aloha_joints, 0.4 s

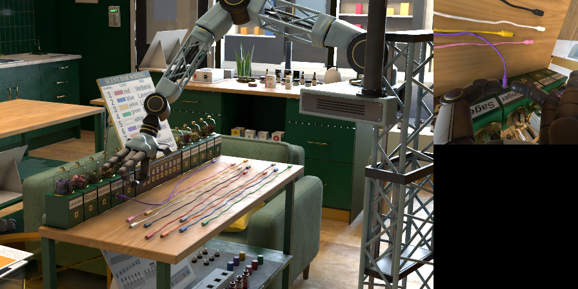R joints -13 69 35 92 -10 14 -72, 591 569 956, -8 51 -85, -26 82 52, 17, tips 0 -22 158, 30 124 157, 0 19 161, -30 125 157. Torso joints 753. Base. Camera -1015 1937 1569, 65 -73 -22, -74 -67 2
[-0.226, 1.207, 0.614, 1.611, -0.180, 0.240, -1.260, 0.11, 0.000, -0.022, 0.158, 0.030, 0.124, 0.157, 0.000, 0.019, 0.161, -0.030, 0.125, 0.157, 0.753, 0.000, 0.000, 0.000]

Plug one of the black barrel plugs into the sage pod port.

[-0.233, 1.201, 0.618, 1.610, -0.192, 0.274, -1.273, 0.11, 0.000, -0.022, 0.158, 0.030, 0.125, 0.157, 0.000, 0.019, 0.161, -0.030, 0.125, 0.157, 0.753, 0.000, 0.000, 0.000]
